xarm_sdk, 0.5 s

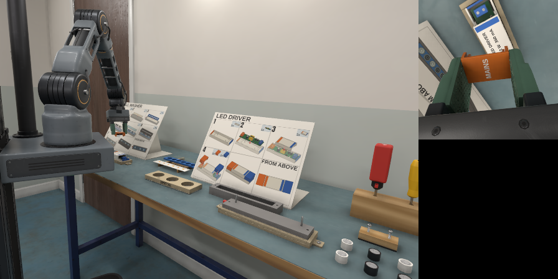R 284 315 143, 1 -21 -98, -100 -5 0, 43. Base. Camera 24 -920 351, 52 83 -19, 85 -52 5
arm.set_servo_cartesian([284.4, 315.1, 143.1, 179.8, -12.1, -86.9])
arm.set_gripper_position(390)
base.move(0.0, 0.0, 0.0)

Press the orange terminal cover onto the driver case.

arm.set_servo_cartesian([260.2, 365.3, 98.6, 179.7, -11.8, -71.9])
arm.set_gripper_position(303)
